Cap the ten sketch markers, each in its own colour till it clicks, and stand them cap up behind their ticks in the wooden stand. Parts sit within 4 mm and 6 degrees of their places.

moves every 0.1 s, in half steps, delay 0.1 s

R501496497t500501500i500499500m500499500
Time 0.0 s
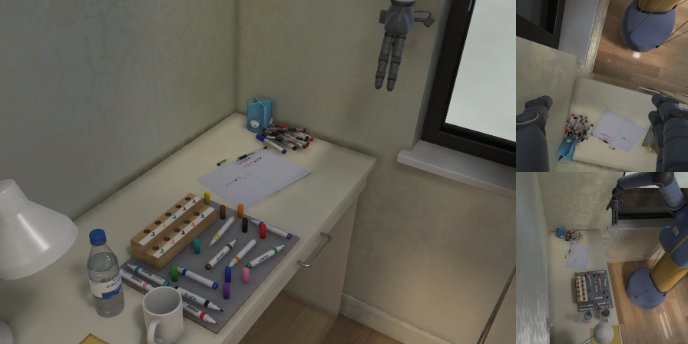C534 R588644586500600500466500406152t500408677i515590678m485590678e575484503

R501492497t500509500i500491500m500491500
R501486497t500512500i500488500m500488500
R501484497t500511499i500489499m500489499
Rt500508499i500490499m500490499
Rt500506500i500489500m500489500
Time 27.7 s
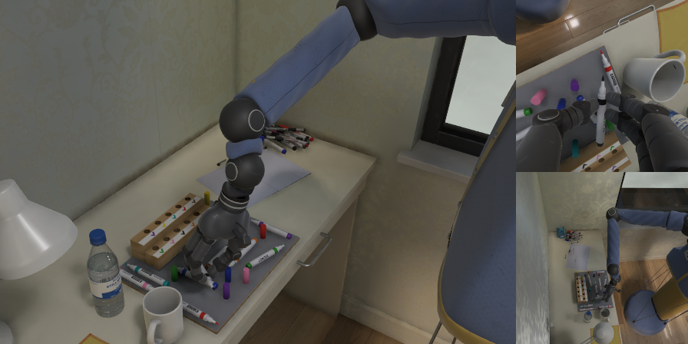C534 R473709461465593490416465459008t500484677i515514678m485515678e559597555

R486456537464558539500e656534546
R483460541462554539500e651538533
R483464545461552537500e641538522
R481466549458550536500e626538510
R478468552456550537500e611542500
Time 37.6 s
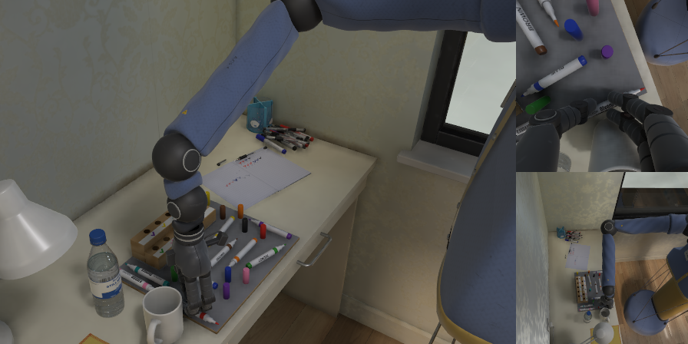C534 R466724452499600499547500412016t500480677i515518678m485518678e521584529

R506500508
R509498513
R510498515
R513498516
R513496516
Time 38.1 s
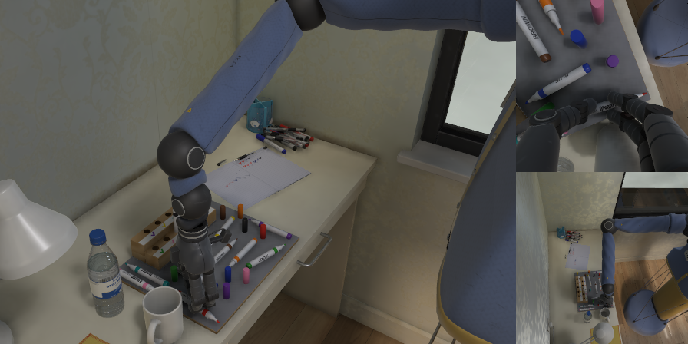C534 R468725455499600499547500412016t500480677i515518678m485518678e524584532

R514496518
R512498518
R510498515
R509498513
R509498509
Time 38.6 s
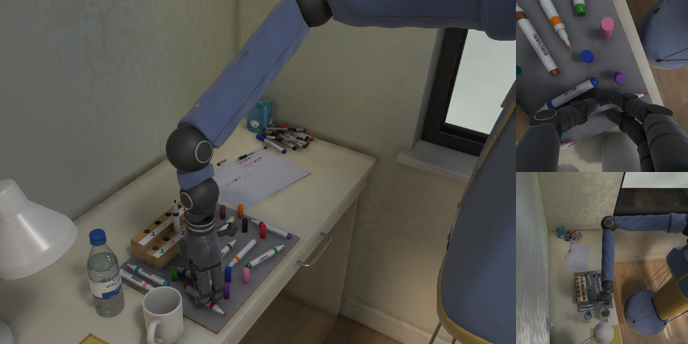C534 R471725460499600499547500412016t500480677i515518678m485518678e528583537

R507498505
R504496503
hold
R501486497
R501470497e496478502
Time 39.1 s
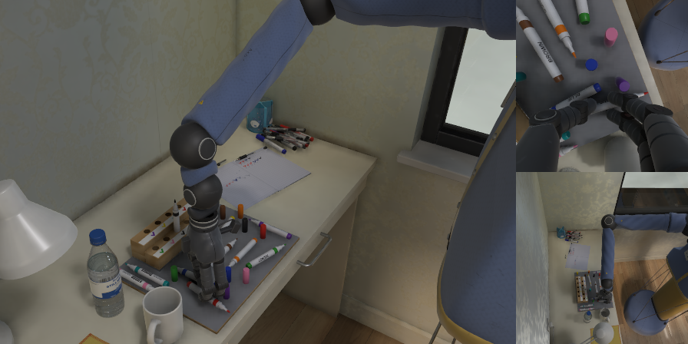C534 R472724462499600499547500412016t500480677i515518678m485518678e529583538

R501468497
R499482498
hold
R501498497
hold
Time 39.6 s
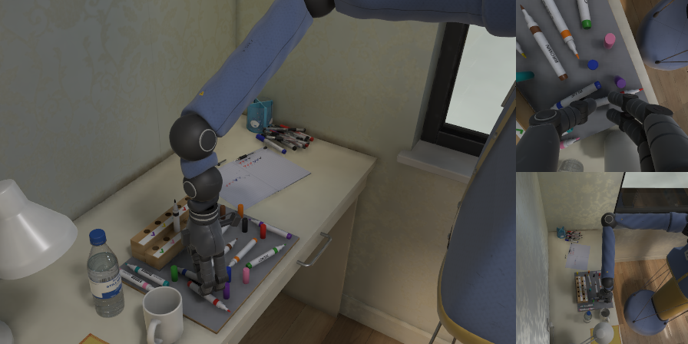C534 R472720462499600499547500412016t500480677i515518678m485518678e529579539

hold
R501492497500514500500t500502500m500499500
R503486496500532500500i500499500
R505476493500552500500
R506468490502570499500
R507466487502578499500e506508503
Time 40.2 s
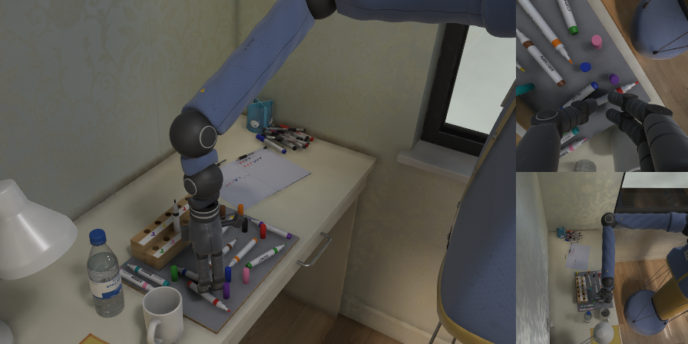C534 R473717462499600499526499403014t500482677i515518678m485518678e531581540

R509470484500580500500e505508502
R509486484500580500500
R509502486500578500500
R506514490500562500500
R502518495500540500500
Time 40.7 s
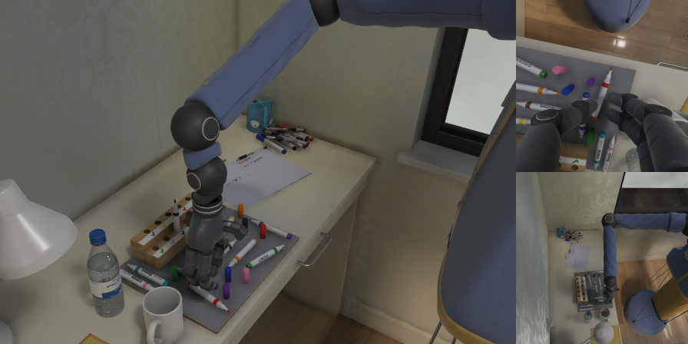C534 R475712458499600499452499412013t500482677i515517678m485517678e533586541

R502512495500520500500
hold
hold
hold
hold
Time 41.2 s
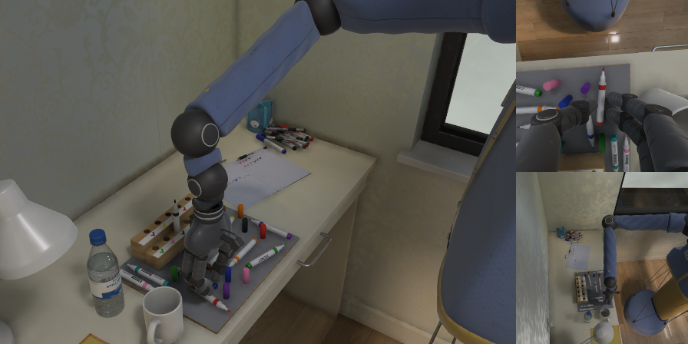C534 R475715458499600499436499423013t500482677i515517678m485517678e534589540

R501524497502500499500
R501548497503502496500e487524480
R500548496
R499532498
R502522499
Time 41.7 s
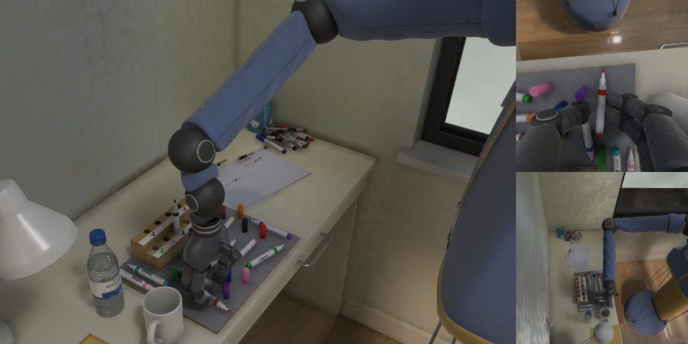C534 R475724458501600500436501423013t500482677i515517678m485517678e532593537

R502514499
R501506497
Rt500505500i500496500m500496500
Rt500506500i500495500m500495500
Ri500495500
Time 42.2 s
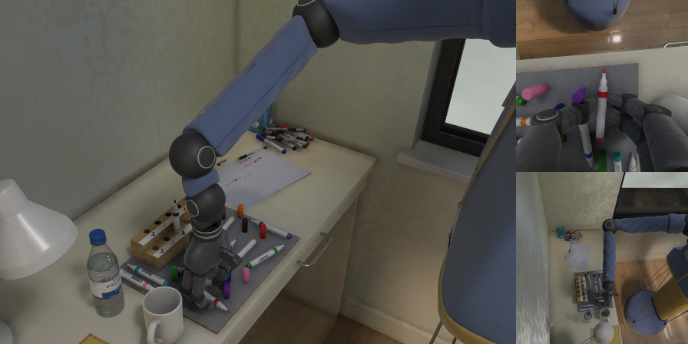C534 R475726458500600501436501423012t500482677i515516678m485516678e533595537

Rt500503498i500499499m500499499
Rt500506497i500497498m500497498
Rt500509496i500495498m500495498
Rt500510496m500494498
Ri500495498
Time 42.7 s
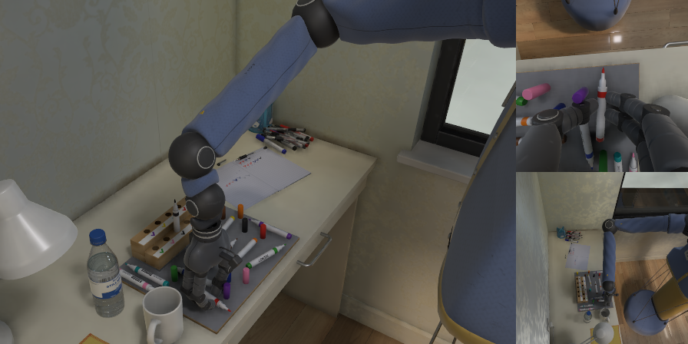C534 R475726458501600501436501423009t500483677i515514678m485515678e533595537

hold
hold
R501496497
R501488497
R501478497
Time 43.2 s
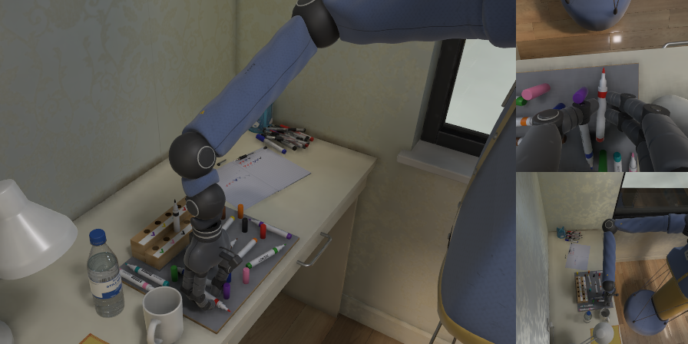C534 R475726458500600501436501423008t500484676i515515678m485515678e533595537

R501472497
R501472497
R501476497
R502486499502500499500
R502494499
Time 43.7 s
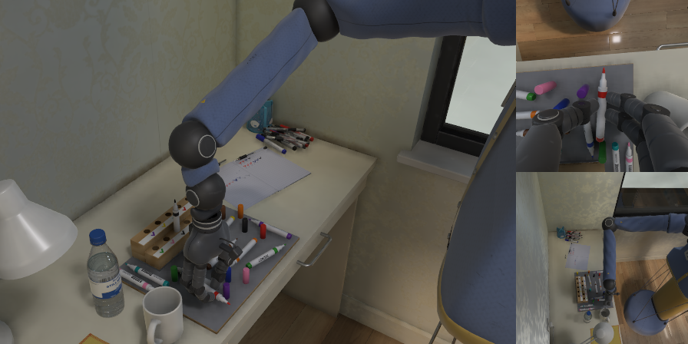C534 R475720458500600500436500423008t500484676i515515678m485515678e533592538

hold
hold
R501490497498508508500
R503482501495518516500
R505472509487534527500
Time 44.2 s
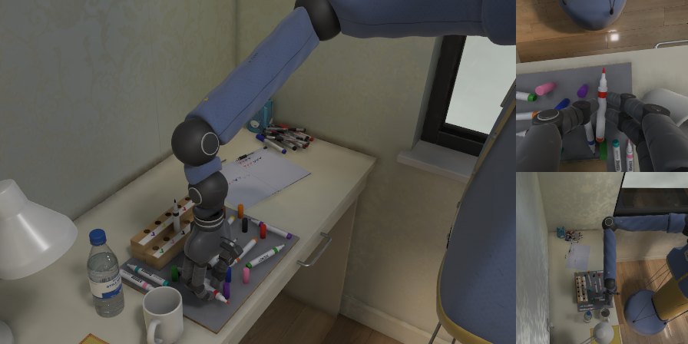C534 R475719458496600500432497426008t500484676i515515678m485515678e534592539

R504464512481548537500e612510578
R505460522476552540500e624500579
R501460527473554539500e637512574
R498464535471554538500e659532569
R498466542467554540500e672538558
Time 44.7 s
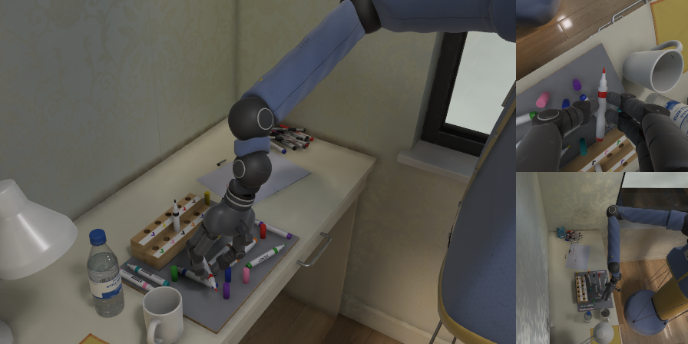C534 R474708465459591490414458473008t500484676i515515678m485515678e569596561

R497468549466552538500e668534547
R497472554464550535500e656532533
R493476558463548533500
R489476565462546534500
R489478569460546535500
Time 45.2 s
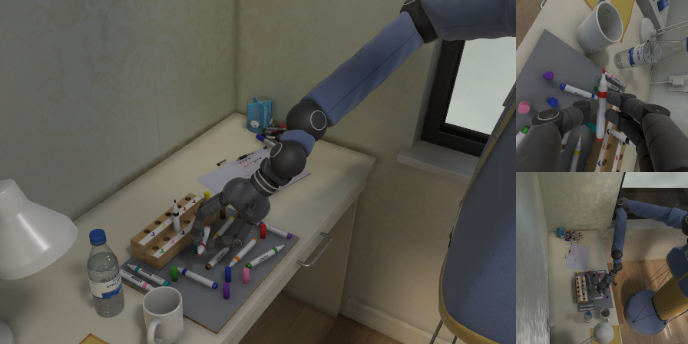C534 R472701479432573490428436525008t500484676i515515678m485515678e600602568

R487480573460546535500
R483484575458544536500e574534490
R482488577456544537500e556536486
R478490578456542537500
R476492574456540537500
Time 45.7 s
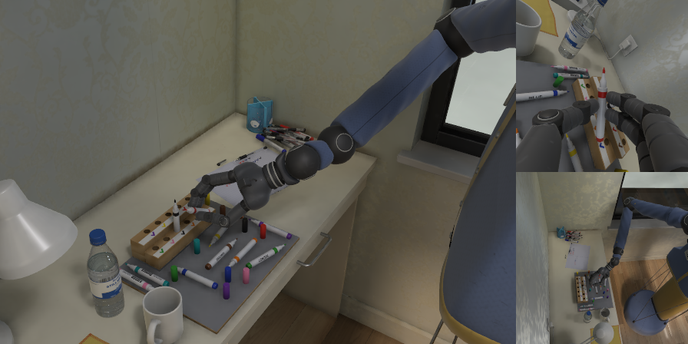C534 R467696500411546499468440574008t500484676i515515678m485515678e622610566

R474494570454540538500
R471498568454540541500e498572462
R466504559451540544500e481588451
R459508551451538549500e470604435
R464510535460532544500e465602430
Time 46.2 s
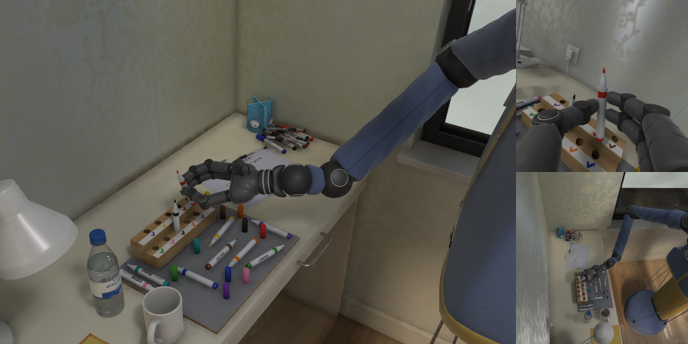C534 R458695519403516518514478597008t500484676i515515678m485515678e624627558

R472508520471526536500e464584437
R483504507483516523500
hold
R501500497
R500500496501502502500t500507498i500493498m500493498
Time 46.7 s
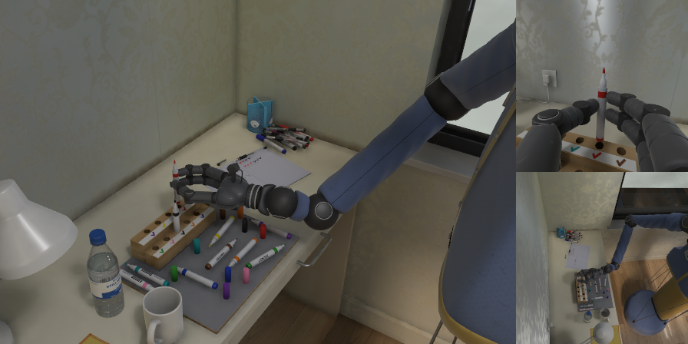C534 R453696524405500531531502595008t500484676i515515678m485515678e618643546

R500498496
hold
R501500497
R503506496503502501500
R503508496
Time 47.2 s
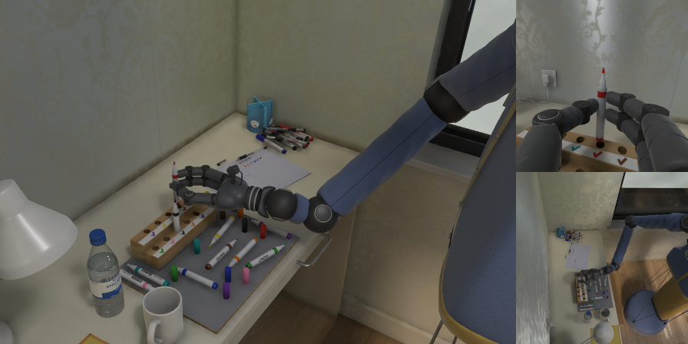C534 R453697524405499532532502595008t500484677i515514678m485515678e617644545

R501506497
R501506497
R501506497
R501506497
R501508497
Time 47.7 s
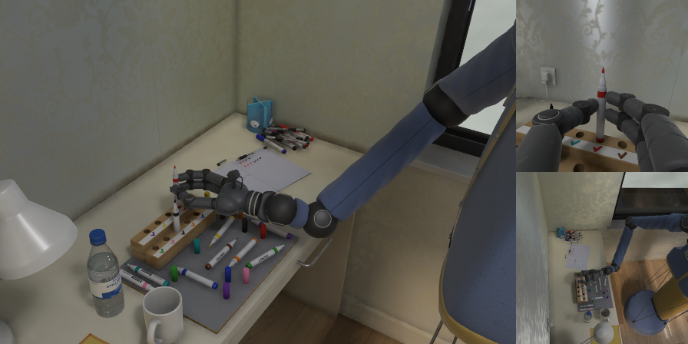C534 R453700524405499532532501595008t500484677i515514678m485515678e617646544

hold
hold
hold
hold
R501510497500498500500
R501520497
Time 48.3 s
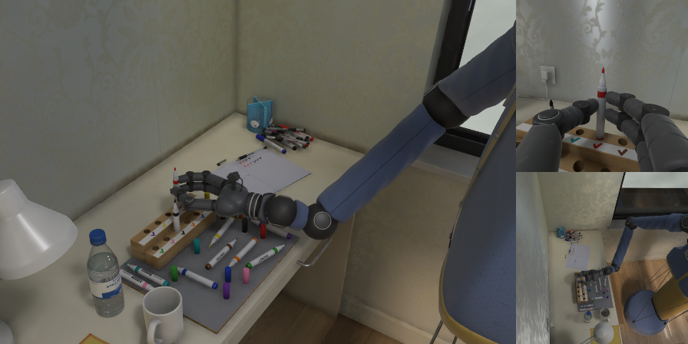C534 R453702524405499532532501595008t500484677i515514678m485515678e617647543

R501522497
R501518497e493506495
R501512497e492502498
R501508497t500506497i500496498m500495498
Rt500502499i500499499m500498499
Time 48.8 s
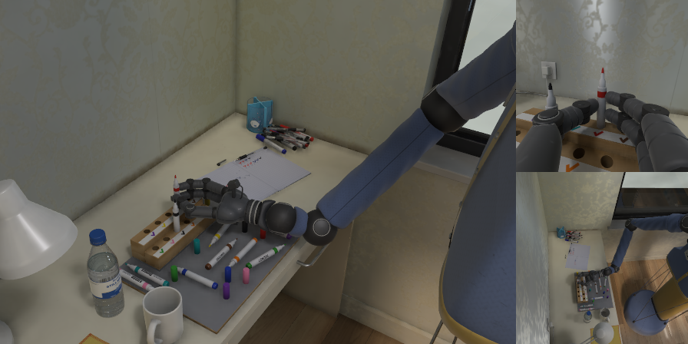C534 R453707524405499531531501595008t500484677i515514678m485515678e615649541

Rt500499500i500501500m500501500
Rt500498500i500502500m500502500
Rt500497500i500503500m500503500
hold
Rm500501500
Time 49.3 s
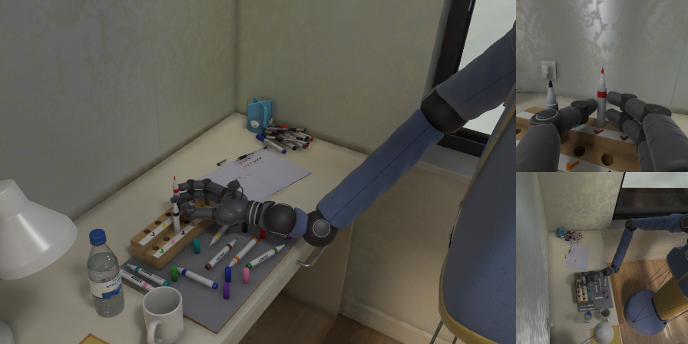C534 R453707524405499531531501595014t500481677i515517678m485518678e615649541

hold
hold
hold
R505498497506498494500t500502500i500499500m500499500
R513496495513496491500
R527494490526492481500
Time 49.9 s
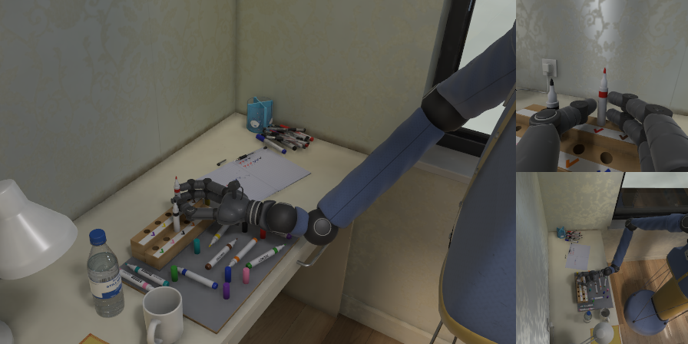C534 R455707524405501530530496595014t500481677i515517678m485518678e617647543

R537496485540486474500e525446546
R543496484553478467500e527428556
R546496480562474463500e529420559
R545496478566470462500e526416557
R541496476569466463500e523418551
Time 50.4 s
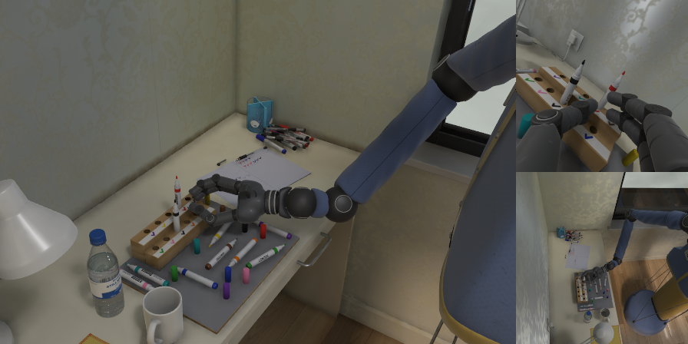C534 R465708519403517518507449586013t500482677i515517678m485517678e622634553

R537496476570462465500e518418547
R534496475569458468500e511422542
R530496475570456470500e506424537
R524498473568454470500e499430532
R523498474569450472500e495432530
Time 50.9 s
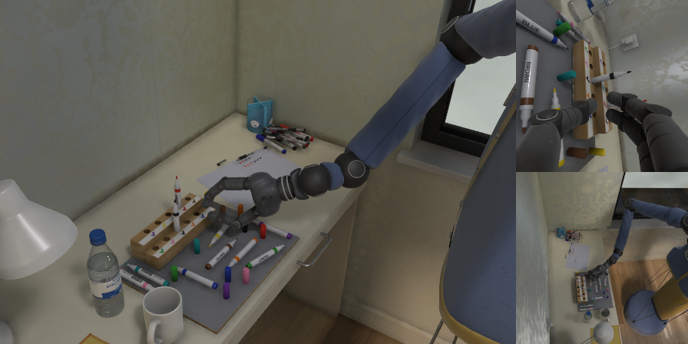C534 R474708512409541501460411523013t500482677i515517678m485517678e626611566

R518498474567448473500e487434527
R515498476566446474500e478438523
R512500476566442474500e468438521
R510500476563440473500e459444517
R508500477561438474500e448446514
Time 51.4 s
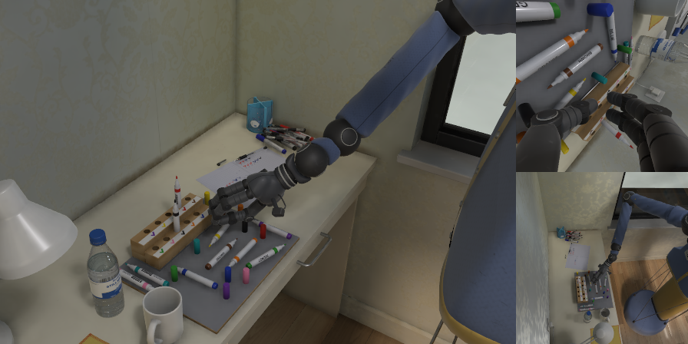C534 R479710506423563491450432446013t500482677i515517678m485517678e619596572

R506500477558434473500e434442513
R503502480556432473500e421442508
R500504484553430472500e408446502
R498504483551428473500e395448495
R496504484546426471500e385446489
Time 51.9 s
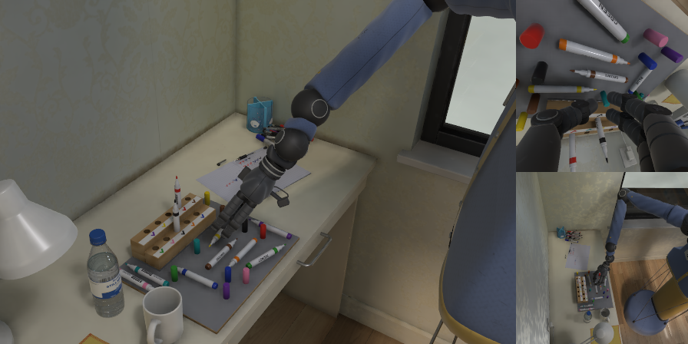C534 R480712501444582488487477404013t500482677i515517678m485517678e604585573

R497506486542424468500e371444478
R496506488539424468500e362446467
R494508489537422467500e356450455
R493508490531422465500e352450443
R494510492526424464500e365470438
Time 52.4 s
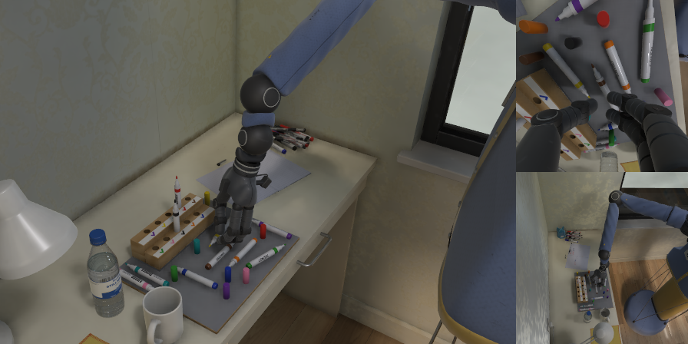C534 R481715498476597492555507417013t500482677i515517678m485517678e571571567

R494506494519438467500e402498448
R497504495512458476500e430510458
R499502498509478486500
hold
hold
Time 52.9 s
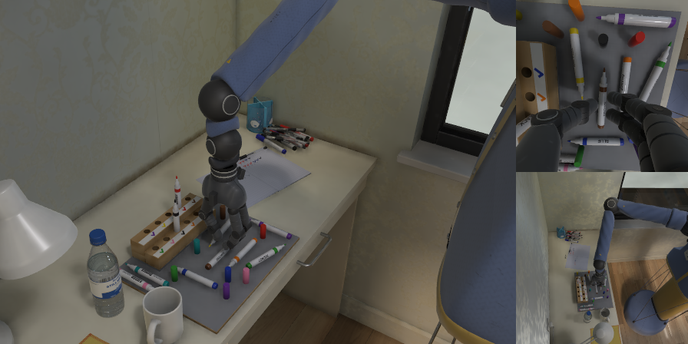C534 R480718497499600499585501447013t500482677i515517678m485517678e549568556

R500496496
hold
hold
R500516496
R500532496499500503500
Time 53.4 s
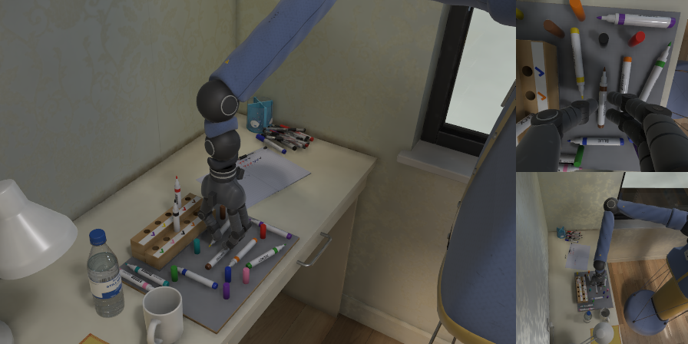C534 R480719497499600500585501447013t500482677i515517678m485517678e547568555

R501534497
R500528500
R501522497
R503514496
R501504497
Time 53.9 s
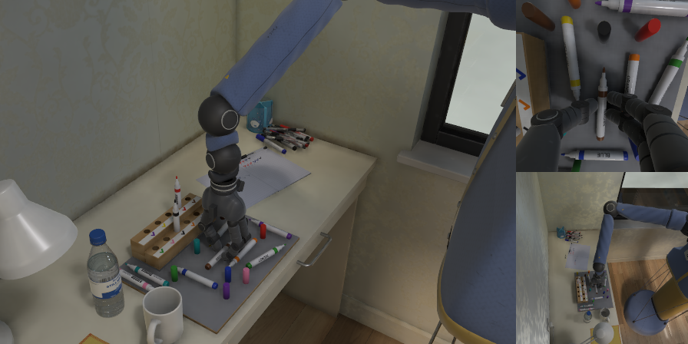C534 R480726497498600499585501447012t500482677i515517678m485517678e547574554

Rt500499500
Rt500505500i500496500m500495500
hold
Ri500495500m500494500
Rt500503499i500499500m500498499
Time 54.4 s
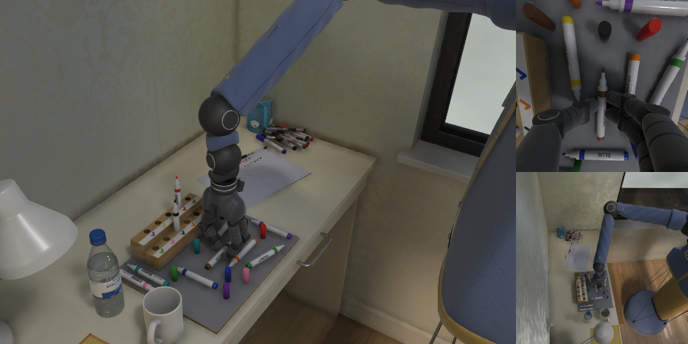C534 R480726497497600499585502447010t500483678i515515679m485516679e547574554

R503506496t500506497i500497498m500496498
Rm500495498
R503500496t500507497i500495498
R503492496t500507498
R503484496e498486501
R501474497e498484501
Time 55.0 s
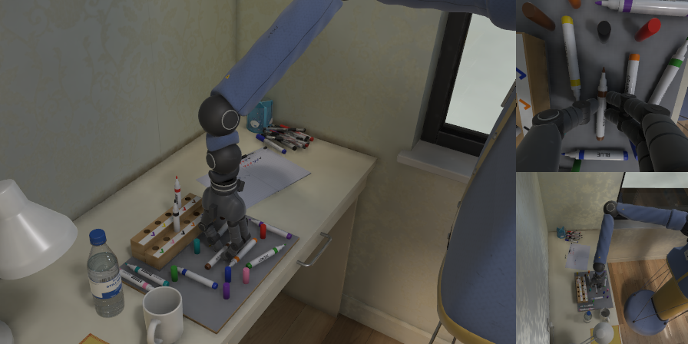C534 R480726497498600499585502447009t500484677i515515678m485515678e547574554

R501470497
R504474498
R501480497
hold
R499496498
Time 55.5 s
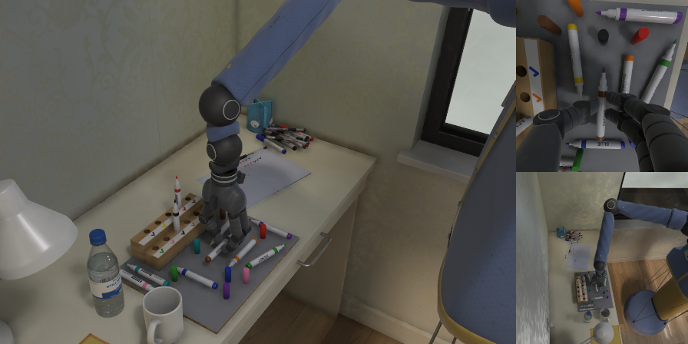C534 R480720497498600499585502447009t500484677i515515678m485516679e548569555

hold
hold
R504496498497516506500
R504494498492534515500
R505492502486554525500
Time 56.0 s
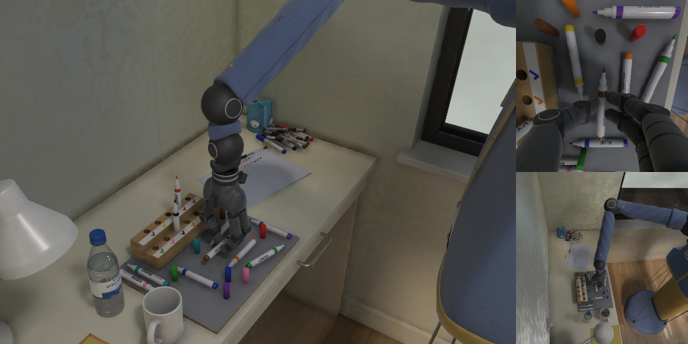C534 R480720497492600497577504437009t500484677i515515678m485516679e554571559

R506490506480568531500e621534556
R503488510474576532500e629538551
R501486511469576530500e636548543
R500484513464574530500e639550535
R500482516461574530500e630544526
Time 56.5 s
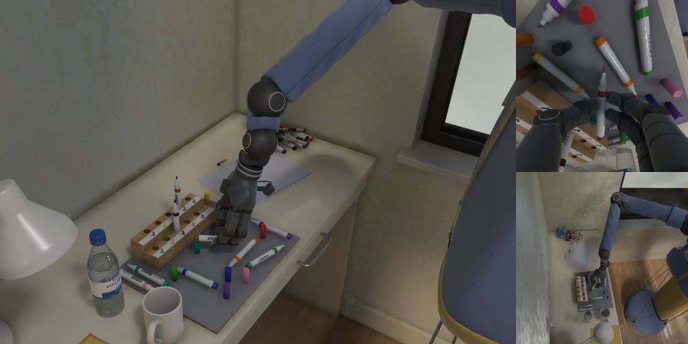C534 R479716500461591489518496402009t500484677i515515678m485516679e586582570

R499480519458572527500e620540517
R497478520455570526500e612540510
R494478523452568525500e602538504
R495478525451564524500e591534501
R494476526449562523500e582534497
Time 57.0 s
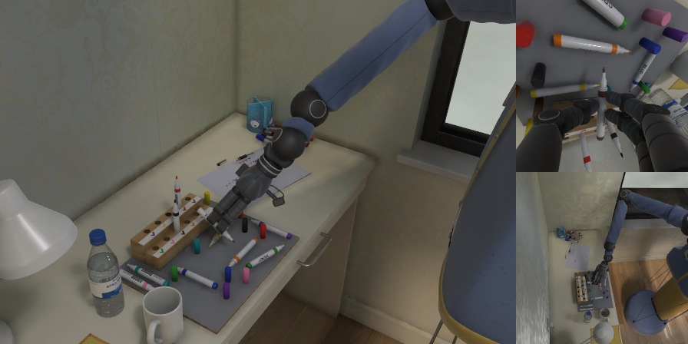C534 R478711506437577488465458416009t500484677i515515678m485516679e608589573

R492476527447562524500e571536494
R490476528445560525500e559534491
R490476528442556524500
R488478529440554523500
R488478529440552523500
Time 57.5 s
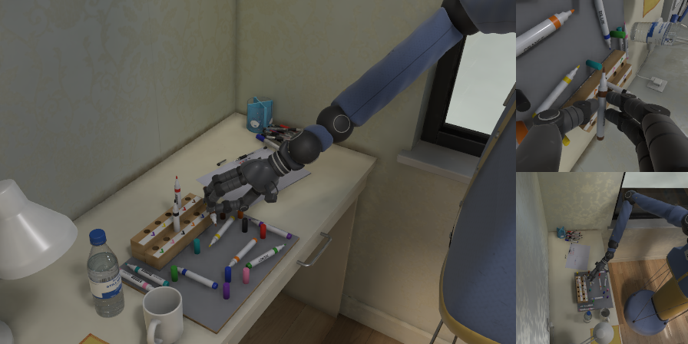C534 R475705514419558493445420476009t500484677i515515678m485516679e625598571

R486478528439550526500e524538485
R483478527439548526500
R480480526437546527500
R480482526435544528500
R479484525435542530500e498556476
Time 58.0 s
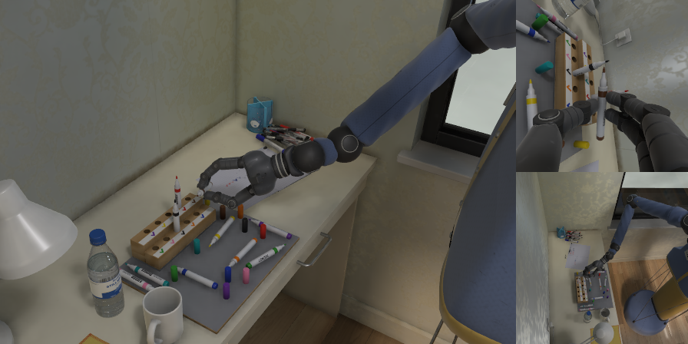C534 R470699523407537504469418548009t500484677i515515678m485516679e631608567

R478486523434540533500e492560472
R475490520435538535500e488570465
R475494520433536536500e486576460
R472498515433532540500e479584452
R472500511438530540500e473588446
